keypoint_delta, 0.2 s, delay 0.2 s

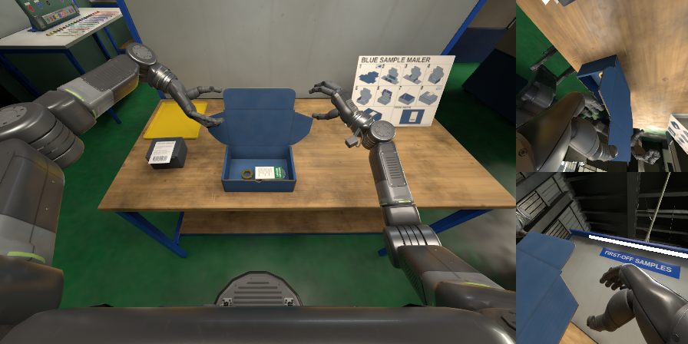R 196 349 567, -63 44 64, -22 -89 39, 67, tips 15 6 125, 21 88 126, 4 88 125, -13 88 122, -28 91 109. L -123 321 510, 99 9 13, 1 -86 51, 72, tips 15 -3 125, 21 -91 126, 4 -91 125, -12 -91 121, -27 -91 109. Base. Head 0 52. Camera 1427, 0 79 61, 100 0 0

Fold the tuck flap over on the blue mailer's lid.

R502500500500504499498496503t500500500i500500500m500500500l500500500 L534500511506497483497505479t500500500i500500500m500500501r500500500l499498499 B500500500
